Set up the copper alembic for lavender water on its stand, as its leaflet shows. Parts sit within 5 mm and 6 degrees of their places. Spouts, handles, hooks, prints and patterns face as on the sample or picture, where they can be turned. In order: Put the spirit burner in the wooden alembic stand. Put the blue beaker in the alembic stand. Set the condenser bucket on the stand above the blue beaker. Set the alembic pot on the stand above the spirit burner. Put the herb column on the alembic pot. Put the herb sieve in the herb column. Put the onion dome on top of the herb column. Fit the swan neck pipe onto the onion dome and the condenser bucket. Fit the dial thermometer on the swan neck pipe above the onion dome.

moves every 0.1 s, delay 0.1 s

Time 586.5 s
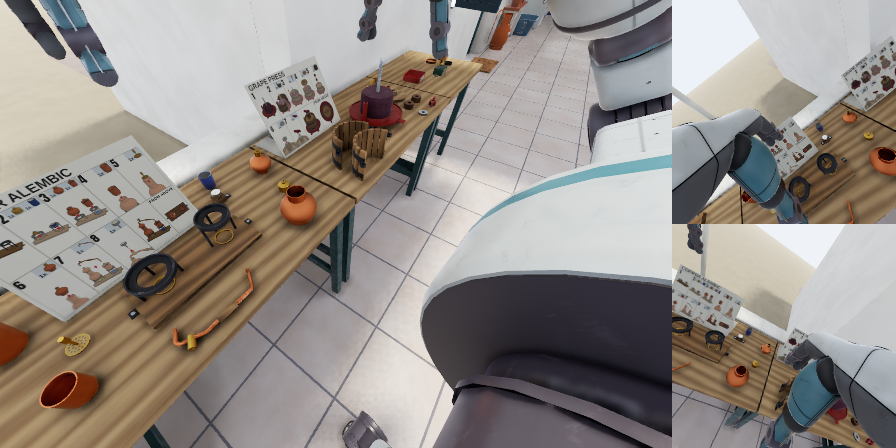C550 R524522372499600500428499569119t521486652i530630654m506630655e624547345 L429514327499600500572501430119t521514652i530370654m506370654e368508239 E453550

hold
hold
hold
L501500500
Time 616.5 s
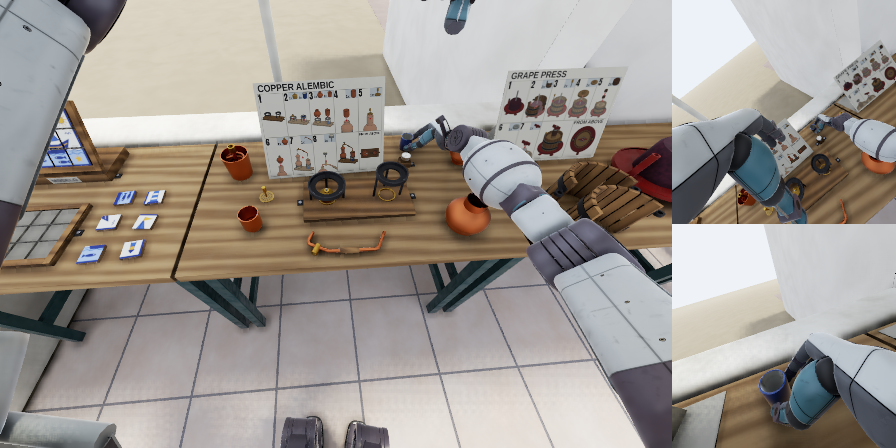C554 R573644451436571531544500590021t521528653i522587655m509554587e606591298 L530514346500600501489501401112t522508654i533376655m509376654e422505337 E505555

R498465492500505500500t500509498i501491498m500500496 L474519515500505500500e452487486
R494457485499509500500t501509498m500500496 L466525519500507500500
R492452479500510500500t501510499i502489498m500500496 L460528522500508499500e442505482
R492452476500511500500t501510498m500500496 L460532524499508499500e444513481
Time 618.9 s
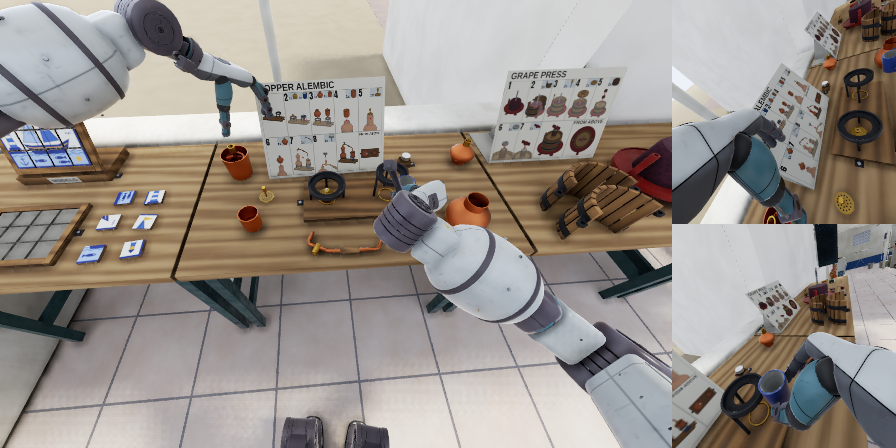C554 R545618359485570570598500521022t521529653i522586655m509555579e618617259 L436588405501600500430500429112t522508654i533376655m509376654e351544297 E505555

R492544516499509500500e473517503 L463533524500508500500
R495534518499507500500e478512505 L464535523500508501500
R498524514499505500500e485507504 L465533521501507501500
R498518508e492504501 L468533518500507500500
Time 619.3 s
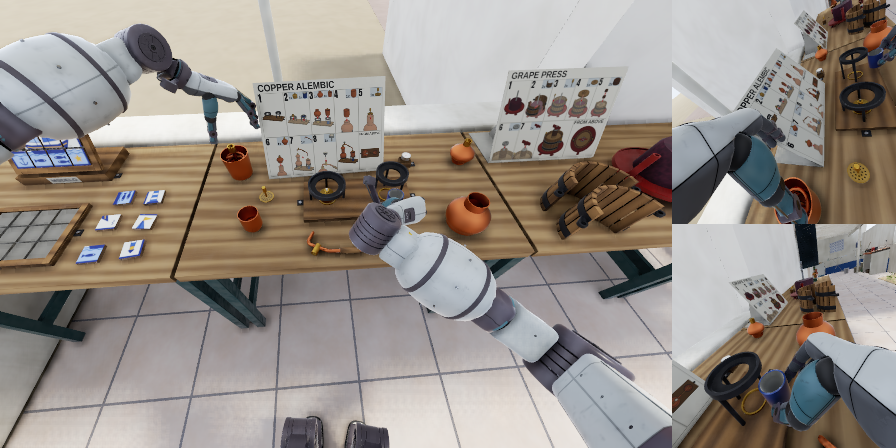C554 R543637366495571571600500508022t521529653i522586655m509555579e605625260 L419604416500600500421500439112t522508654i533376655m509376654e354551298 E505555

R499513505t502510498e497503499 L476529514500506500500
R500510504e498502499 L485523509501504501500
R500508503e499501499 L493513505501502501500
R500506502 L497505502
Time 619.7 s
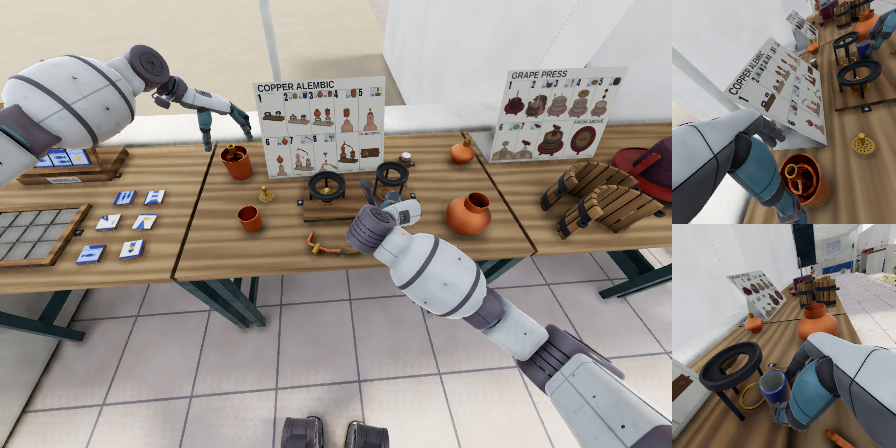C554 R542641368495571571600500507022t522528653i522586655m509555579e604625260 L411614421500600500417500444112t522508654i533376655m509376654e357555301 E505555

R500505501
hold
hold
hold
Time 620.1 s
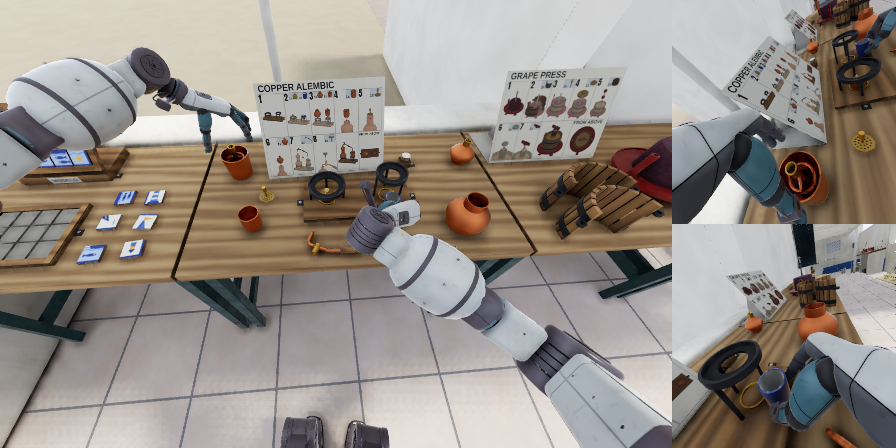C554 R542642368495570571600500507021t524529653i522586655m509555579e604626260 L411614421500600500417500444112t522508654i533376655m509376654e357556302 E505555

hold
R500496500 L502507500
R501490501 L503514499
R500491506 L504520499
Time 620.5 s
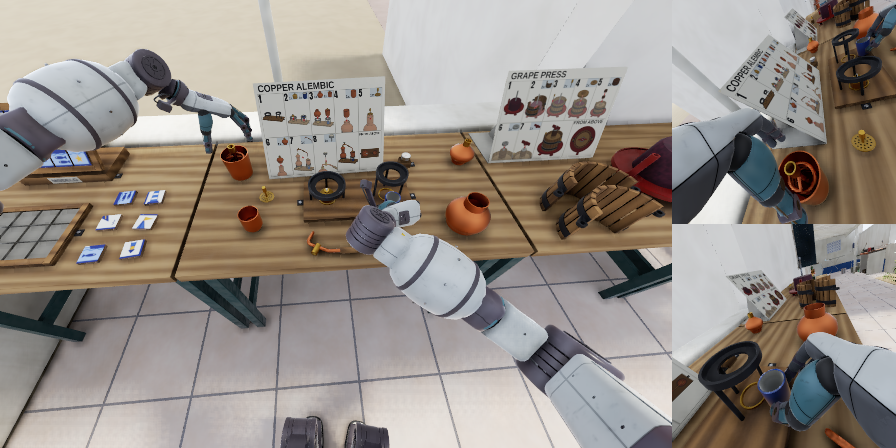C554 R542640368495571570600500507021t523529653i522586655m509555579e604625260 L411617420500600500417500444112t522508654i533376655m509376654e357557301 E505555

R499496512e497496509 L503520499
R498499518e495496512 L503521498
R498499522e493497513 L502519498
R499500521e493498513 L501516498
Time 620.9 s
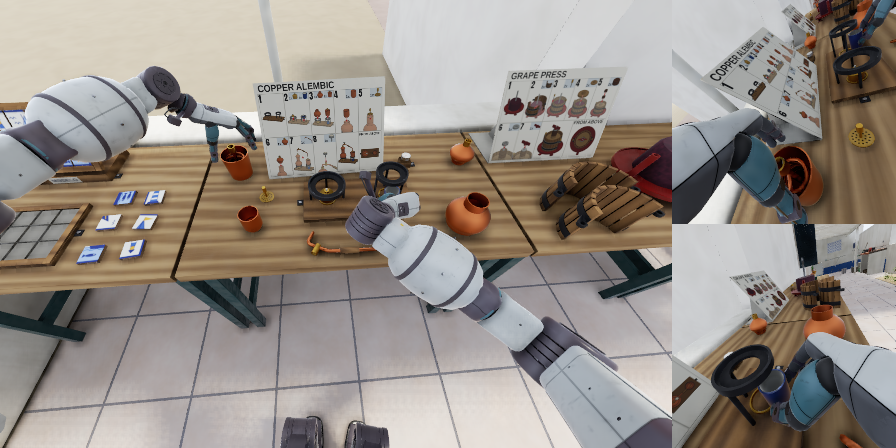C554 R542639375495571570600500507021t523529653i522586655m509555579e602624265 L413625420500600500417500444112t522508654i533376655m509376654e358560301 E505555

R499500519e493497511 L501512499
R499500515t499510498e494497508 L501508499
R499502511e496498505
R500506506e498501502
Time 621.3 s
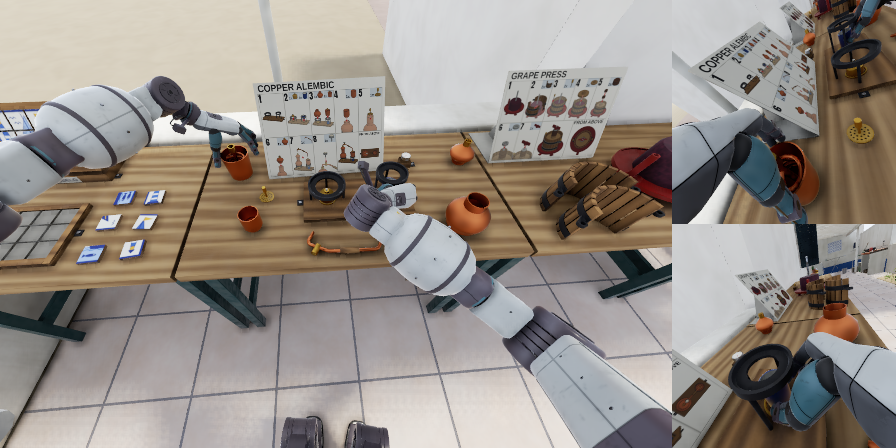C554 R542640382495571570600500507021t522529653i522586655m509555579e599623268 L413629420500600500417500444112t522508654i533376655m509376654e359562301 E505555

R500506503e499502500
R499505501e499501499
R499503500
hold
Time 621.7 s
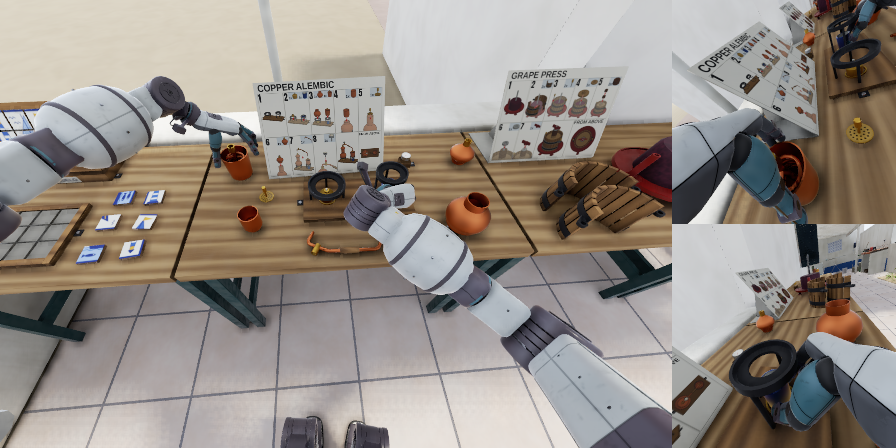C554 R541641383495571571600500507021t521529653i522586655m509555579e599624268 L413629420500600500417500444112t522508654i533376655m509376654e359562301 E505555

L500501499499500500500
L500500500
hold
hold
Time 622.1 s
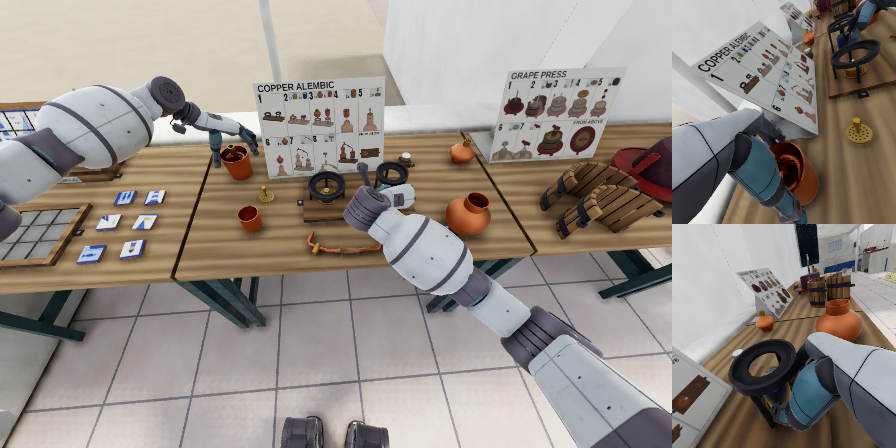C554 R541641383495571571600500507021t522529653i522586655m509555579e599624268 L413629419500600499417500444112t522508654i533376655m509376654e359562301 E505555

hold
R500502500t500505499i500495499 Lt500498500i500503500m500504500
Rt499500500i500499500 Lt500496500i500505500m500505500
Rt500499500i500501500 Lm500505500
Lt500497500i501504500m500505500
Rt500499500i500501500 Lt500497500i501504500m500505500
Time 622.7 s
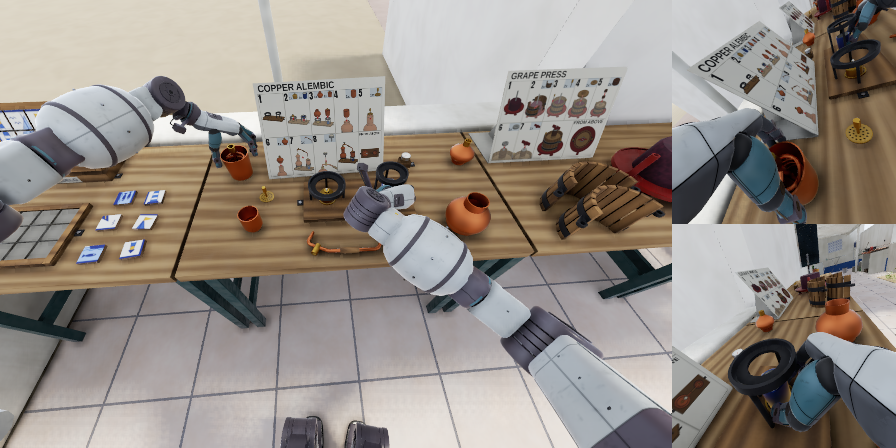C554 R541642383495571570600500507023t522528653i522588655m509555579e599624268 L413629419500600499417500444103t522504654i533381655m509381654e359562301 E505555

Rt500499500i500501500 Lt500497500i500504500m500505500
Rt500495500i499505500m500500501 Lt499497500i500504500m500505500
Rt500493500i499507500m500499506 Lt499497500i500504500m500505500
Rm500500507 Lt500497500i500504500m500505500
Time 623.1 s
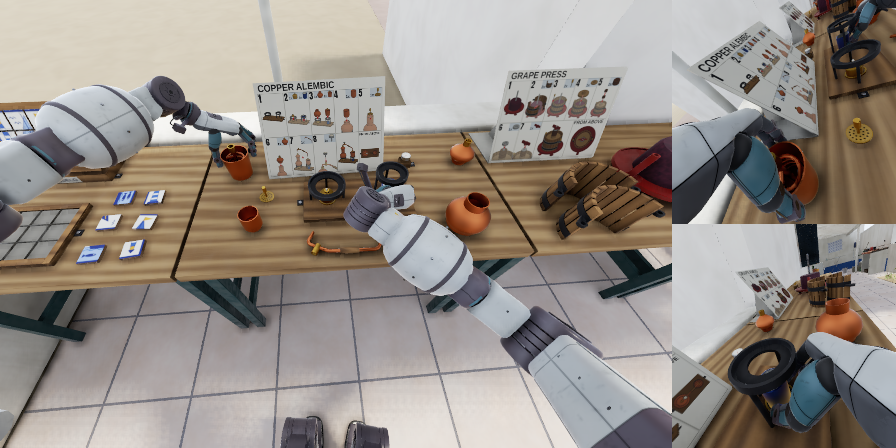C554 R541642383495571570600500507027t521526653i522591655m509555580e599624268 L413629419500600499417500444093t521500654i534386655m509388654e359562301 E505555

Rt500494501m500500507 Lt500502500i500504500m500505500
Rt500494501m500500507 Li500504500m500505500
Rt500493501i500503500m500499506 Li500504500m500505500
Lt500502500i500504500m501500500
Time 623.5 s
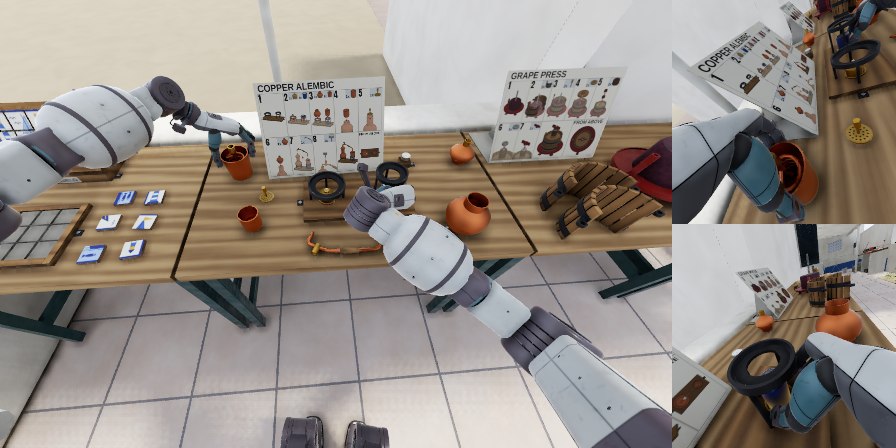C554 R542642382495571570600500507029t521524653i522593655m509554590e599624268 L413629420500600500417500444089t521502654i534392655m509394655e359562301 E505555

Rt501492500i500504500m500500502 Li500504500
Lt500502500i500505500m500499500
Rt501491500 Li500505500
Ri499504500 Lt501493501i500503500m500504500
Rt501491501i499505500 Lt501483502i499506500m500509499
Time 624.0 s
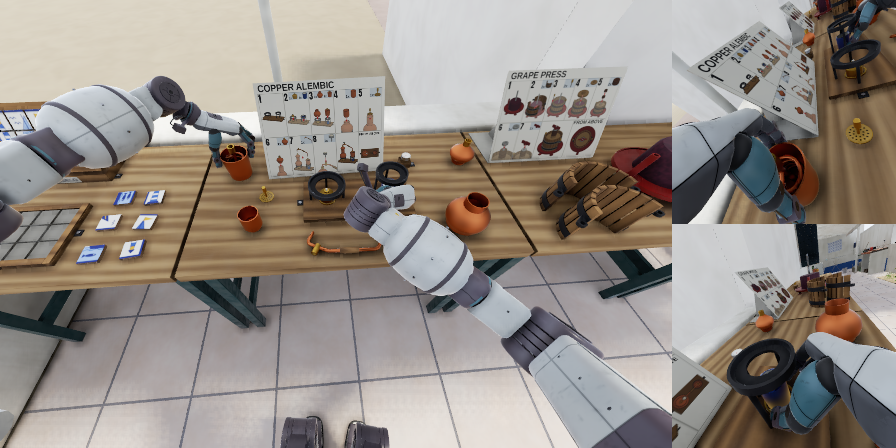C554 R542642382495571570600500507030t521523653i522594654m509554592e599624268 L413629420500600499417500444089t521504654i534396655m509393654e359562301 E505555

Rt501490501 Lt501475501i499510499m500512498
Li499511499
R499500498 L500495500t500478500i499513499m500512498
R500499492t502489501i500505500 L501485500
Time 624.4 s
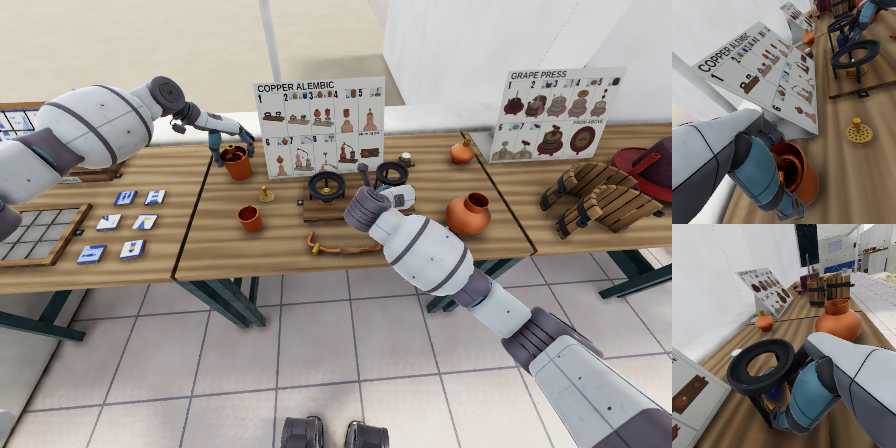C554 R542642382495571570600500507031t521522653i521595654m509554592e599624268 L413629419500600499417500444082t521499654i534396655m509396654e359561301 E505555

R500499484 L507474495500498500500
R502498477t501500500i500498500e509502488 L518466486500495500500
R505496472499499499500t499506499e515499487 L528465477500493501500
R508493471496495498500t499507499i500497500e521495487 L534467472501493501500
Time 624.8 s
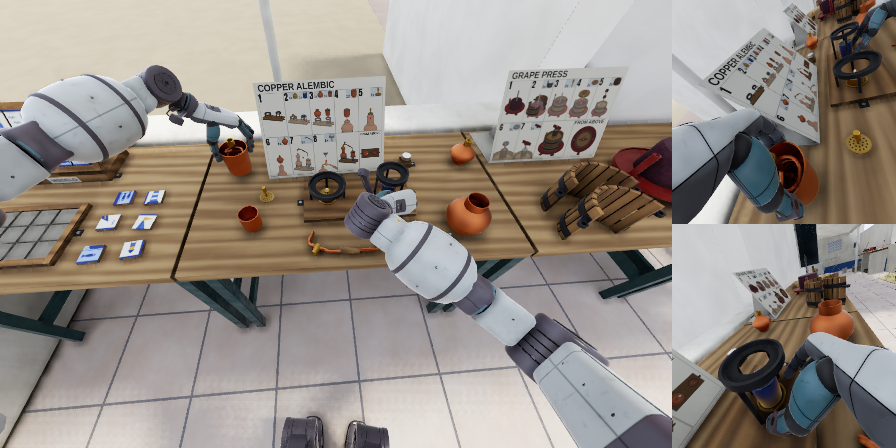C554 R542641374495571570600500508041t522514654i521598654m509554592e604624263 L418618415500600499420500440082t521499654i534397655m509396654e354556297 E505555

R514487475492491496500t499505500e528488490 L538473469500493500500
R521479484490488494500e535479495 L539476470500493499500
R527472492489487493500e538471499 L541477472500493499500
R530471496487486493500e538468501 L543480474499492500500
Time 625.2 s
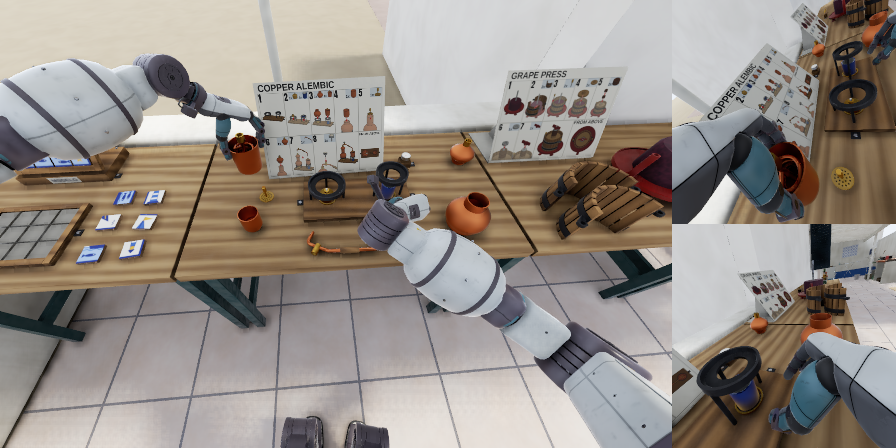C554 R549635365491579561598495522034t521520653i521596654m509554592e617617260 L434607403500600500427500432082t521499654i534397655m509396654e349551293 E505555

R532472499487486494500e538466501 L547481478499492500500
R533474500488486494500e537465499 L550483481499493499500
R534476500488486493500 L551484485500493499500
R534477499488486493500 L552486488500493500500e519498523
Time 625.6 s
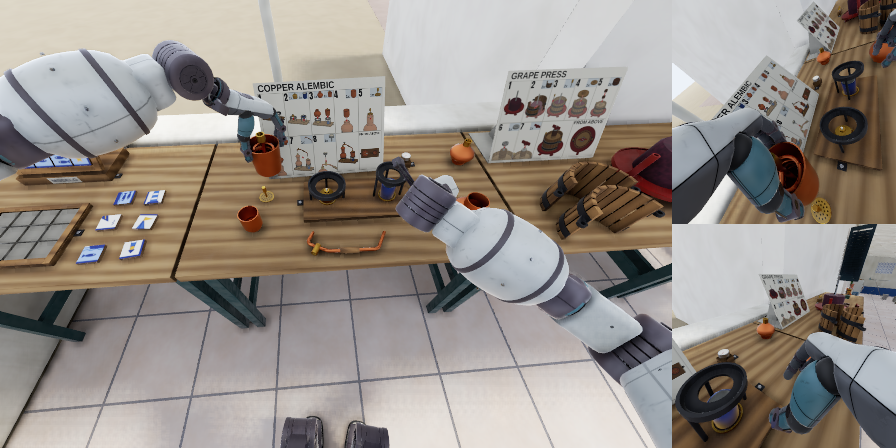C554 R562624364488589544590491542034t521521653i521596654m509554592e632602259 L454599393500600499435500424082t521499654i534397655m509396654e353550298 E505555

R535479499488486494500 L553488491500493500500e524499527
R536480500488486494500 L554489493500493500500e529501529
R538484499488486494500 L554490495500493500500e532502530
R538487499488486494500 L555491496500493500500e536502531
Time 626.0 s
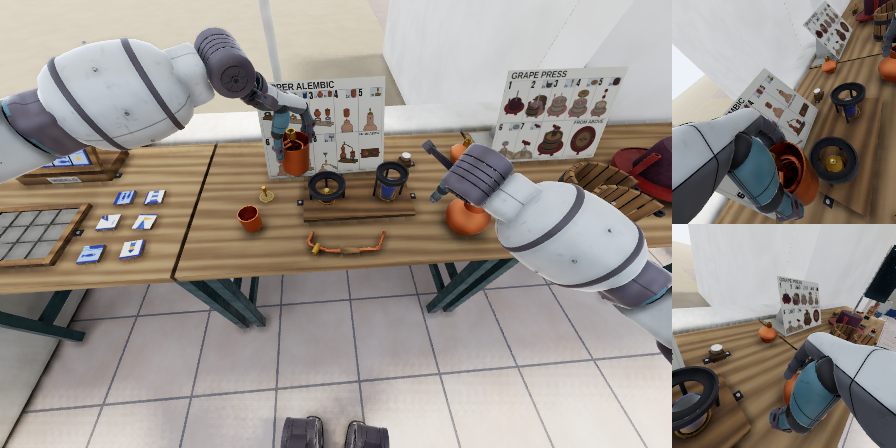C554 R575616363490596527580492559034t521521653i521596654m509554592e642591257 L474595389500600499442500418082t521499654i534397655m509396654e361550307 E505555

R538490499488486494500 L555492498500492500500e540502532
R537490500489486494500 L555492499501492500500e543501531
R532494499490489495500 L554494500500493500500e546502530
R524497499493492496500 L555493500500493500500e548501528
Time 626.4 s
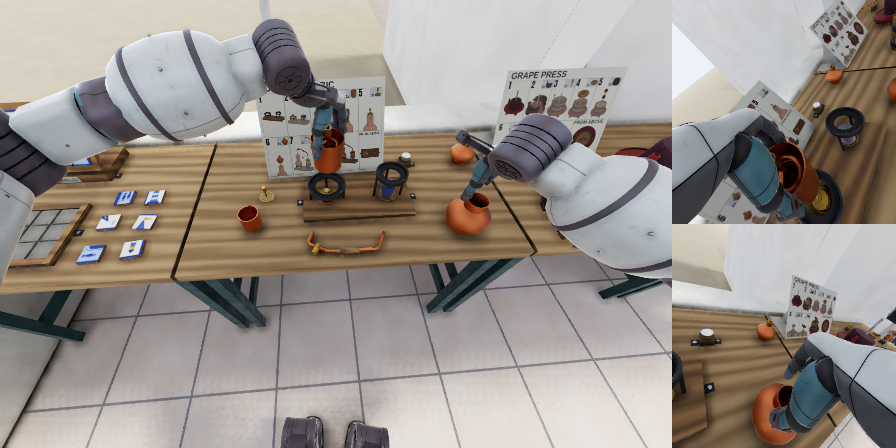C554 R592612362496600508566497575034t521521653i521596654m509554592e652577251 L497592388500600499452499412082t521499654i534397655m509396654e378551320 E505555

R515499499496495498500 L555495500501493500500e551500526
R507499499498497499500 L555496500501493500500e552499524
R502500500 L554499499501493500500e553500521
L553502499500493500500e553501518
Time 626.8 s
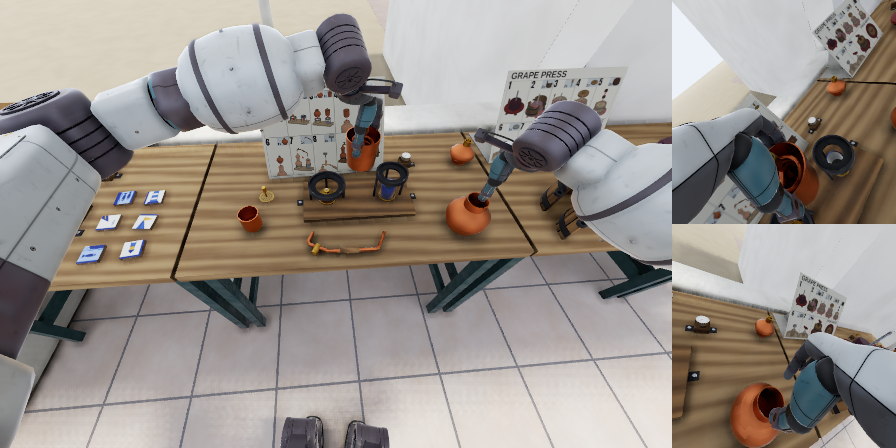C554 R599611361500600500559500581034t521521653i521596654m509554592e655573249 L523590388500600499463499407082t521499654i534397655m509396654e405551333 E505555

R500499500500500500500 L545505500501494500500e547502513
L533509500501495500500e534505508
L518509500501497500500
L507506500
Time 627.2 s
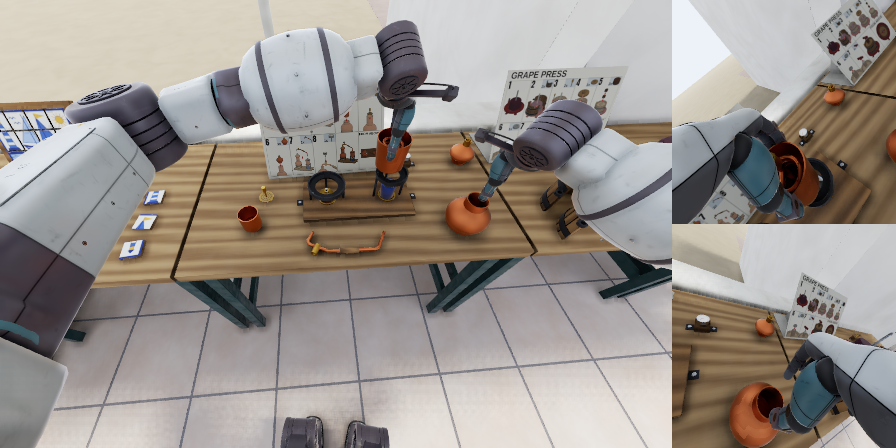C554 R599611361500600500559500581034t521521653i521596654m509554592e654573249 L540593388500600499471499404082t521499654i534397655m509396654e420553337 E505555

L500502500500499500500
hold
hold
hold
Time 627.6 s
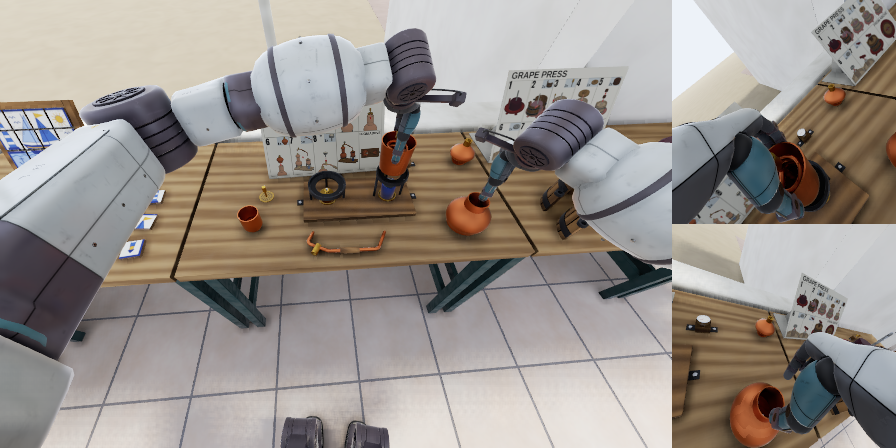C554 R599611361500600500559500581034t521521653i521596654m509554592e655572249 L541595388500600499472499404082t521499654i534397655m509396654e421553337 E505555

hold
R500500500t500496500i501505501m499500505
Rt500486502i504513502m498502525
Rt500475500i506523501m498527550
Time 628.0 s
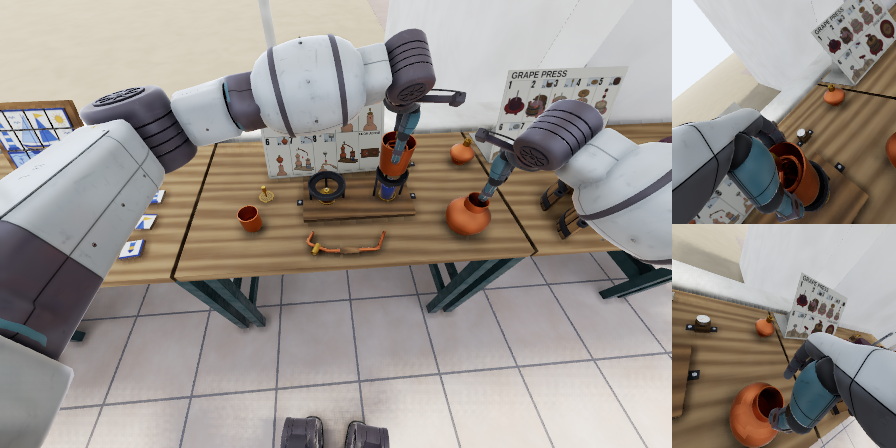C554 R599611361500600500559500581037t521519654i522599655m508554596e655572249 L541595388500600499472499404082t521499654i534397655m509396654e421553337 E505555

Rt500473498i510526498m499567553
Rt500479497i506516499m502563534
Ri506509499m502547510
Ri503505499m502521500
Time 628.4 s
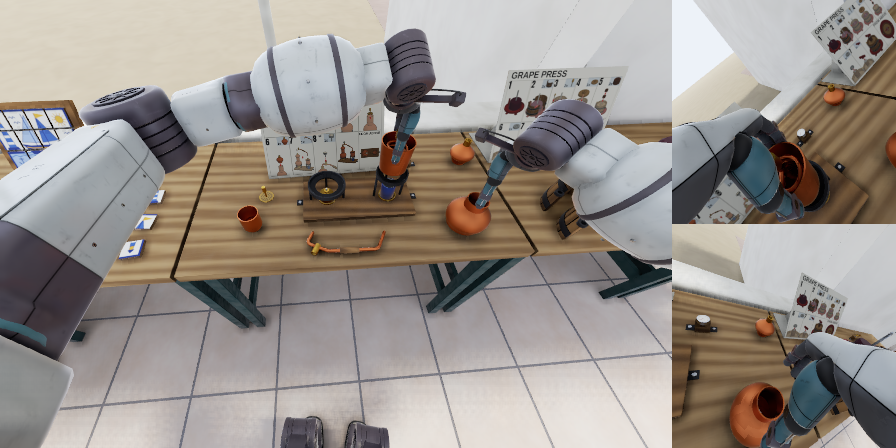C554 R599611361500600500559500581116t521487652i532627654m508620655e655572249 L541595388500600499472499404082t521499654i534397655m509396654e421553337 E505555

hold
hold
hold
R500509499t500507502i500497501m500498500 L502504501
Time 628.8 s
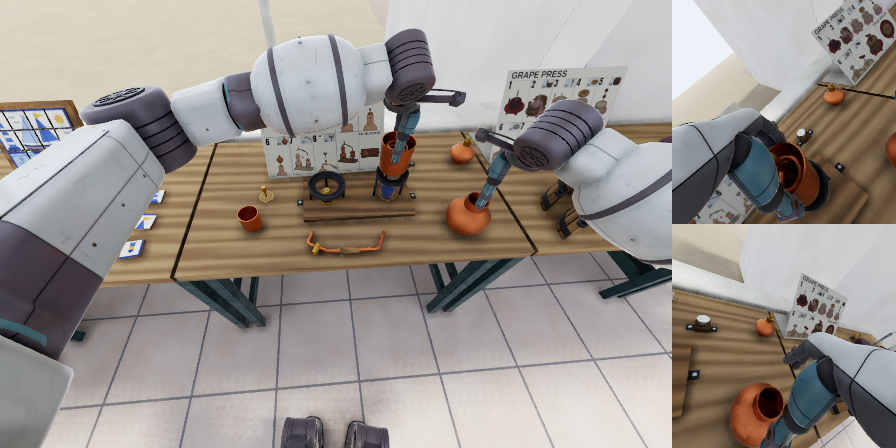C554 R599611361500600500559500581119t521486652i534629654m509630654e655572249 L541595388500600499472499404082t521499654i534397655m509396654e421553337 E505555

R499518498t500510502i500494501m500494500 L503510502
R499525498t500513501i500491500m500491500 L503514501
R499524499t500512500i500491499m500490500 L502512500
R498521500500500499500t500510499i500494498m500489500 L500510500
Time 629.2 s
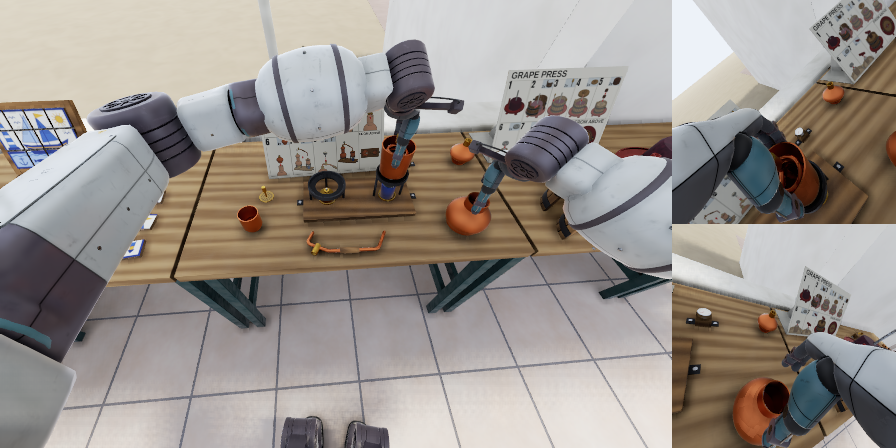C554 R599620360500600500559501581099t521500654i533618655m509621654e654576247 L542600388500600499472499404082t521499654i534397655m509396654e422556337 E505555

R498516501t500503500i500494499m500489500 L500507500
R499509500t500503500i500495500m500495500 L499503500
Rt500502500i500494500m500495500
Rt500507500i500498500m500499500
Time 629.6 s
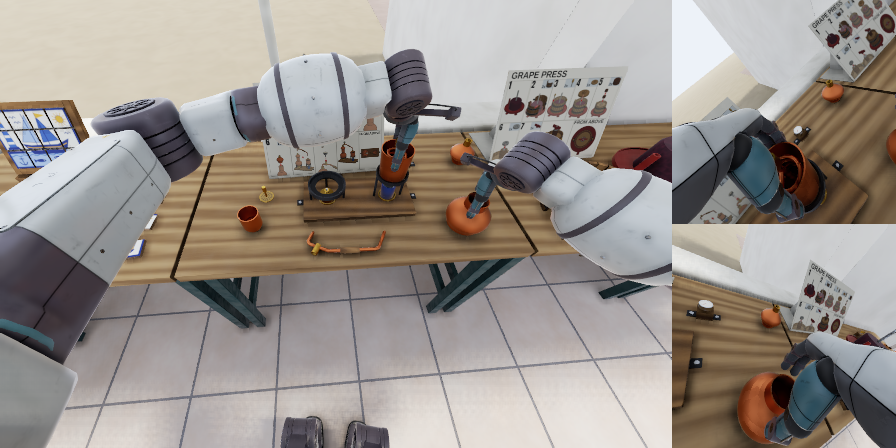C554 R598624360500600500559500581085t521505653i533611654m509612654e653578247 L542601389500600500472500404082t521499654i534397655m509396654e422557336 E505555

R500500501t500501500i500498500m500499500
Rm500499500 L500499500
hold
hold
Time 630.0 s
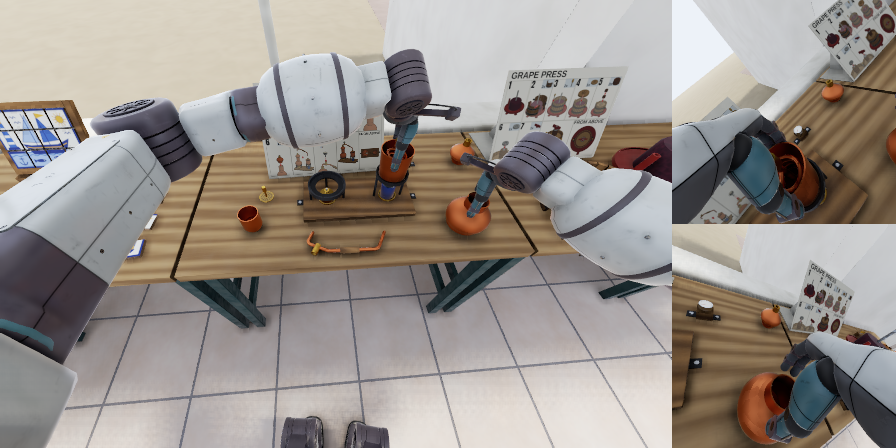C554 R598624360500600500559500581082t521507653i533609654m509610654e653578247 L542601388500600499472499404082t521499654i534397655m509396654e422557336 E505555

Rm500499500
hold
L500499500
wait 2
Ri500499500 Lt501480501i499512499m499510498
Rt500504500i500495500m500496500 L500500500t500490501i500506500m500505500
Rt500505500i500494500m500495500 Lt500501500i500500501m501500500
Ri500494500m500495500 Li500499500m500499500
Rt500504500i500494500m500495500
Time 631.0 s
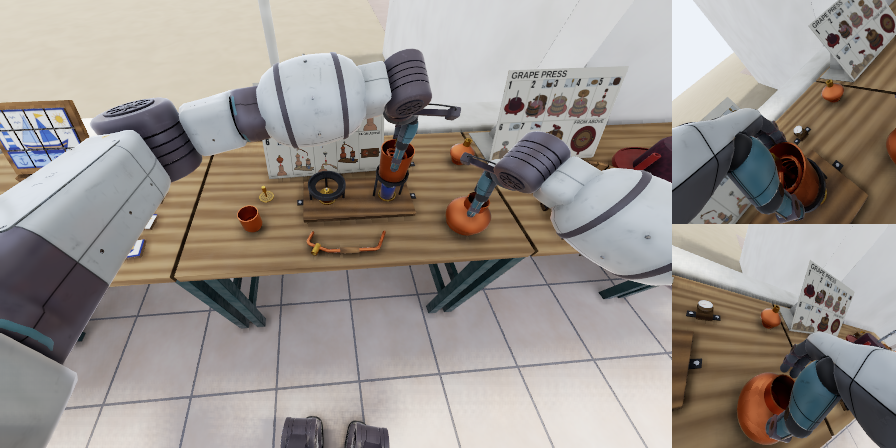C554 R598624360500600500559500581074t521510653i533604654m509605654e653578248 L542601389500600500472500404085t521501653i534396655m509395655e422557336 E505555

Rt500504500i500495500m500495500 Lt500500501i500499499m500499499
Rt500504500i500495500m500495500 Lt500501500i500498500m500498500
Rt500504500i500495500m500495500 Lt500504500i500494500m500494500
Rt500504500i500495500m500495500 Lt501509499i500488500m500488500
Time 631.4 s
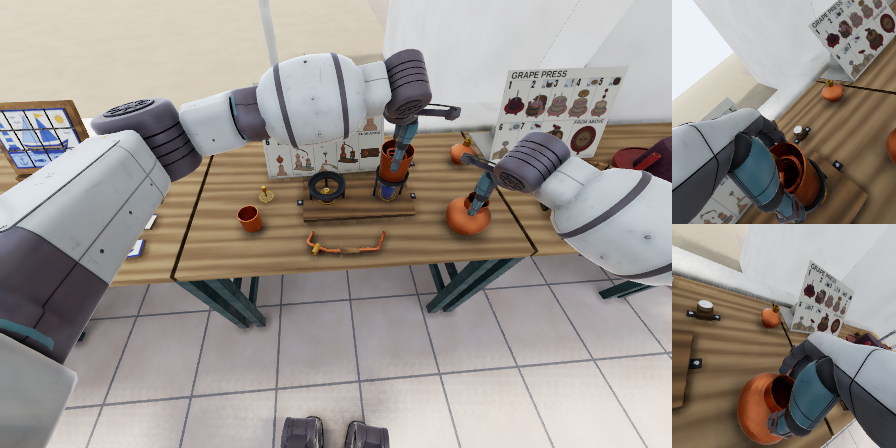C554 R598624360500600500559500581063t521515653i533598654m509599655e653578247 L542601388500600499472499404089t521503654i534394655m509393654e422557336 E505555

Rt500504500i500496500m500495500 Li500487500m500487500
Rt500504500i500496500m500495500 Lt500503499
Rt500504500i500501500m500495500 Lt500499500
Ri500499500m500498500 Lt500498500
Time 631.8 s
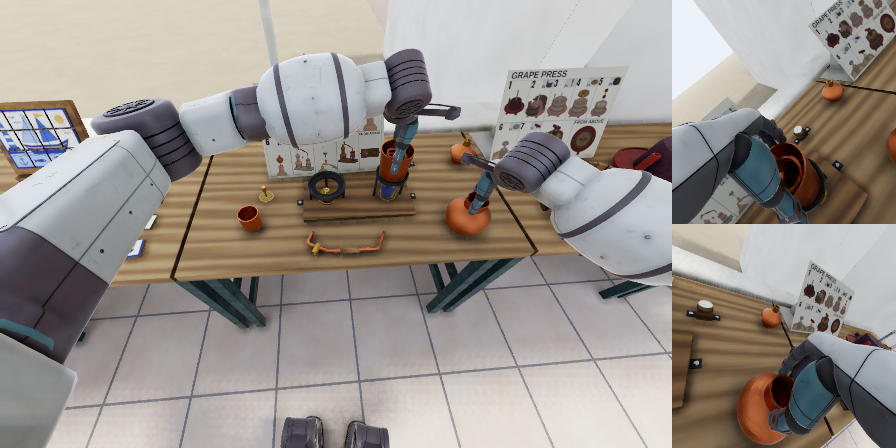C554 R598624360500600500559500581055t521518653i533594654m509594655e653578247 L542601388500600499472499404110t521510653i534380655m509380654e422557336 E505555

Rt501513498i500494499m500495498 Lt500498501
Rt501522497i499489499m500491497 Lt500497500
Rt501523496m500489497 L500497500t500497500
Rt501524496i499488498m500487497 L501492500t500497500
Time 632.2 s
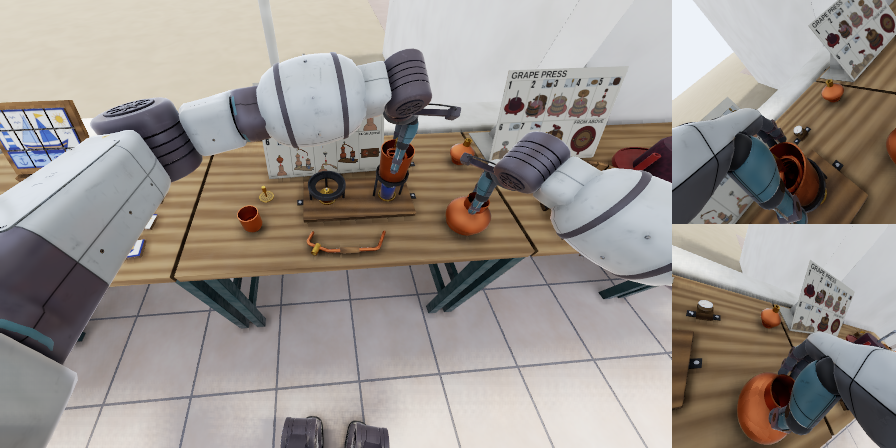C554 R598624360500600500559500581052t522520653i534593654m509593654e653578247 L542601388500600499472499404107t521507653i534380655m509380654e422557336 E505555

Ri499487498 L501486501t500498500
Rt502524496i499488498 L500481501
R500493499 L499476500
R499483499500499500500 L499473500e501484503
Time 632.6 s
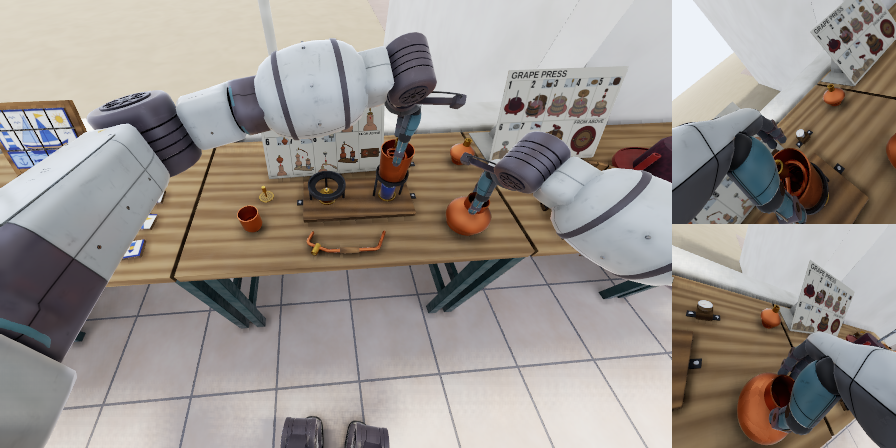C554 R598624360500600500559500581052t521520653i534592655m509593655e653577247 L542593389500600499472499404104t522504653i534380655m509379654e422554337 E505555

R489475494500494500500 L490475497500498500500e492485501
R474471485500488500500 L473481492500494500500e478491497
R461475478500484500500 L458495488500492500500e466500492
R453480476500482500500 L451507487500491500500e460505488
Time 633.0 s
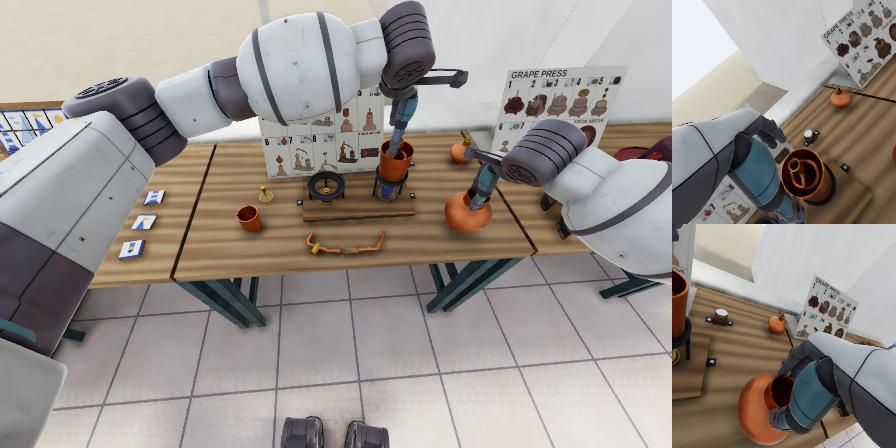C554 R589613355500600500546500589052t521520653i534592655m509593654e654574247 L532586386500600500479500402104t522504653i534380655m509379654e414550336 E505555

R449486478500482500500 L449516486500491500500e457509485
R447488484499482500500 L450519486500491501500e458510484
R446487491499481500500 L451518486499491501500e460509482
R446484497500481501500 L450518486499491501500e461508480
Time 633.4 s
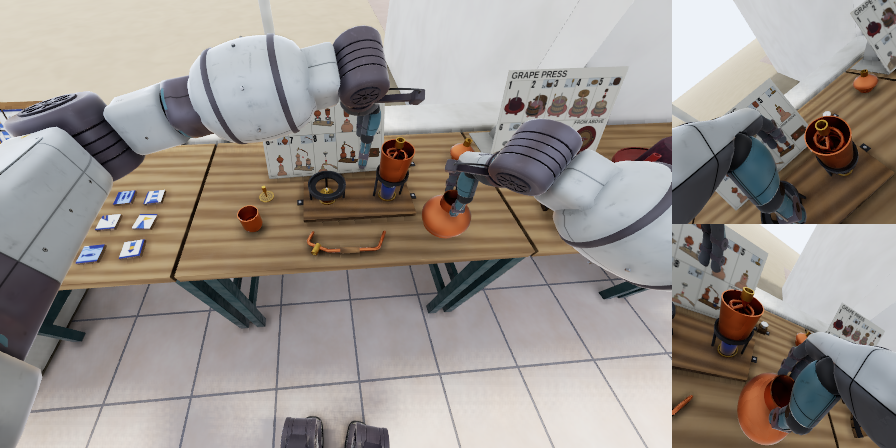C554 R567608348501600500520500598052t521520653i534592655m509593655e651576254 L511593380501600500492500400104t522504653i534380655m509379654e396554329 E505555

R445483502500482501500 L450518486500491501500e460507478
R445483506499482500500 L450519485500491501500e461507477
R446483511499482500500 L450518486499491500500e462505475
R448484515500482500500 L451518487499491500500e462504473
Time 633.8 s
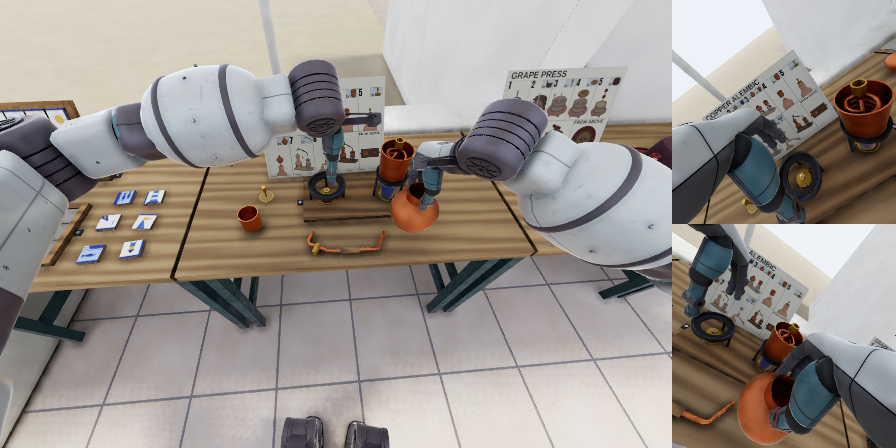C554 R544601351501600500493500600052t521520653i534592655m509593655e641580270 L490601374501600500506500400104t522504653i534380655m509379654e379557319 E505555

R448487519500482501500 L451518487500491501500e464504472
R449489523500482501500 L451518485500491501500e464503471
R451492526500482501500t503525495 L450518485500491500500e466501469
R452493529500482501500 L450517486499491500500e466499467
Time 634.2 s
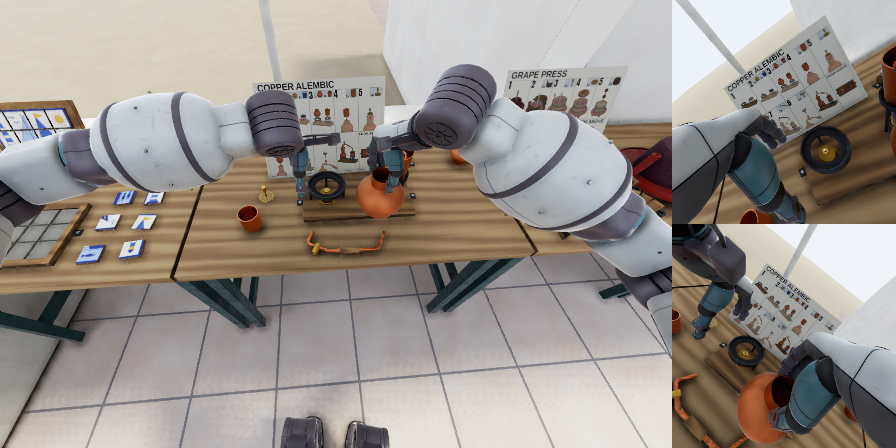C554 R522597360500600500467500594052t521520653i534592655m509593655e627581287 L469608368500600501519501402104t522504653i534380655m509379654e363558306 E505555

R453495531500482500500 L451517486499491501500e468498467
R454498533501482500500 L451518486500491501500e468497465
R457499533501483501500 L451518486500492501500e470496464
R461499531501484501500 L452517486500492500500e473494464
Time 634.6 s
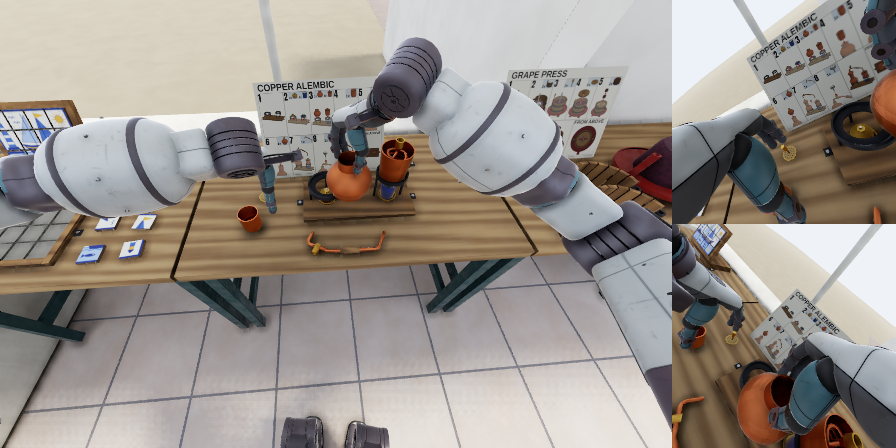C554 R502596374501600500444501583051t522520653i534592655m509593655e611580301 L448616363500600500532500405104t522504653i534380655m509379654e349557291 E505555

R468500527501487501500 L459514488500492500500e477494469
R476500521501490501500 L467511490500494500500e484495475
R485500514500494501500 L480507494500496500500e490497484
R494499508500497501500 L490503497e496497493
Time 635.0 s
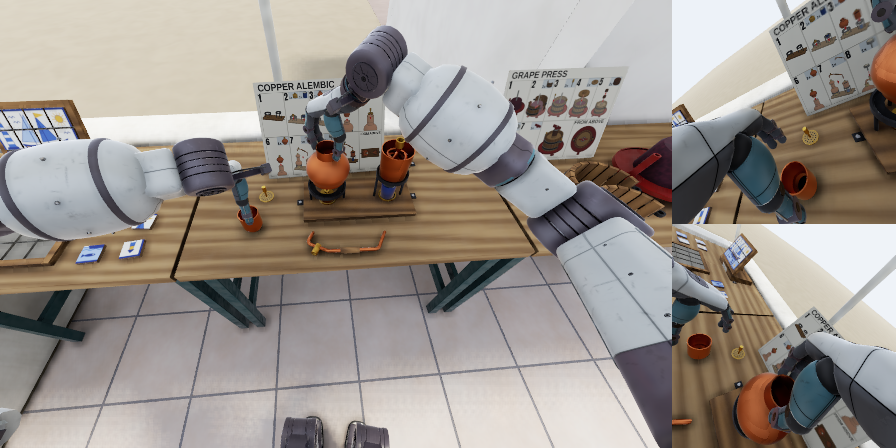C554 R491596384500600500431500573051t522520653i534592655m509593655e601578309 L433621359501600501540500408104t522504653i534380655m509379654e342555280 E505555

hold
L500500500
R501499499501500500500
hold
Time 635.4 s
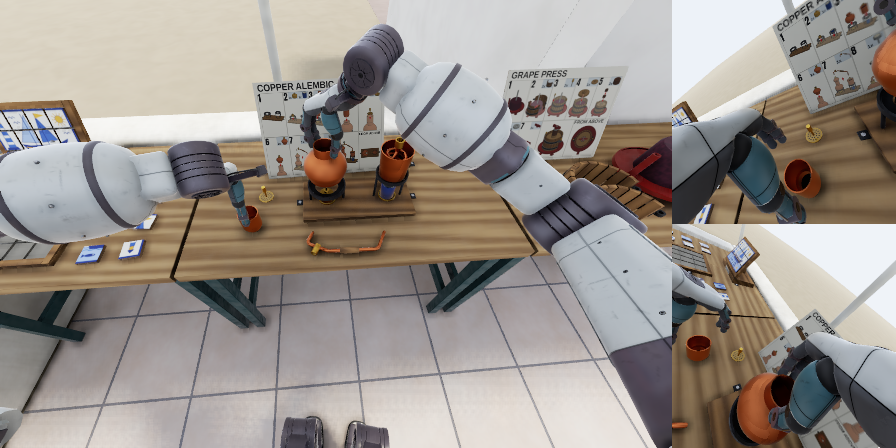C554 R491596384500600500430500572051t522520653i534592655m509593655e600578309 L432622358500600500540500409104t522504653i534380655m509379654e341554279 E505555

Lm500501500
R501503500 L501505500t500496500i500504500m500504500
R502509499 L504513500499500501500t500493500i500507500m500508500
R502514499 L505520501t500490500i500510500m500510500
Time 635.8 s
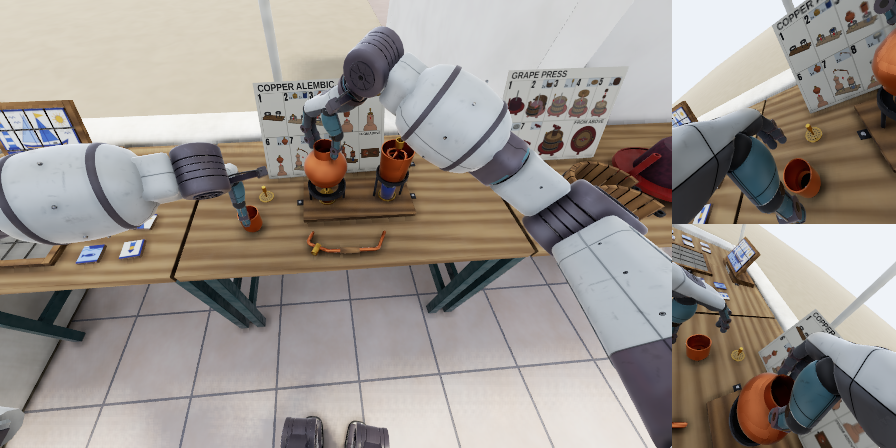C554 R491598384500600500430500572051t522520653i534592655m509593655e601579308 L433624359500600500540500409096t522500653i534384655m509384654e342556280 E505555

R501515500 L505523501t500496500i500505500m500505500
R500513500 L503522501t500496500i500505500m500505500
R500511499 L502518500i500501500m500502500
R500506499 L501512500t500490500i499505500m500505500
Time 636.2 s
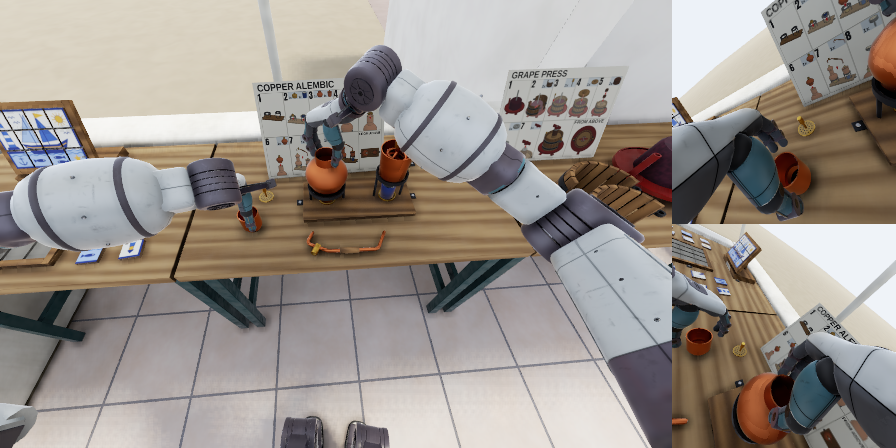C554 R491604384500600500430500572051t522520653i534592655m509593655e601582306 L434632359499600499541500409084t522495653i534391655m509390654e344559281 E505555

Lt500499500i500501500m500501500
Lt500496500i500503500m500503500
Lt500503500i500499500m500499500
hold
